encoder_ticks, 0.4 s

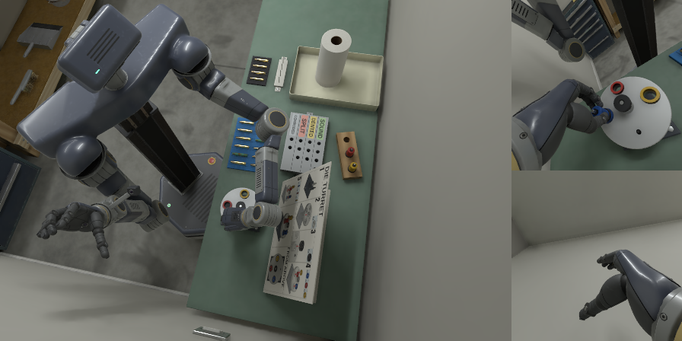R joints 8 29 12 141 1 -12 5, 350 -303 617, 82 -26 50, -52 -1 85, 96, tips 15 -12 123, 21 106 124, 4 106 125, -13 107 122, -28 104 102. L joints 5 72 -73 58 103 -97 -93, 443 -33 110, 0 0 -100, 83 56 0, 13, tips 24 -34 123, 23 -61 125, 5 -63 124, -10 -42 56, -22 -42 51. Torso joints 634. Base. Camera 700 -118 1271, -26 21 -94, 75 66 -6
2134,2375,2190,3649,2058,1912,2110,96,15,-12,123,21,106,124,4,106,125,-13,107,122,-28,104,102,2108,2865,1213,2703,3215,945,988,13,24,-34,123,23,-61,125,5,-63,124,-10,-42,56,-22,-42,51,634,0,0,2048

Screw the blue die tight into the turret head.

2138,2374,2188,3646,2062,1915,2111,96,15,-12,123,21,106,124,4,106,125,-13,107,122,-28,104,102,2014,2899,1206,2584,3211,839,792,0,9,-49,117,22,-54,122,6,-53,121,-10,-43,56,-21,-41,51,634,0,0,2048
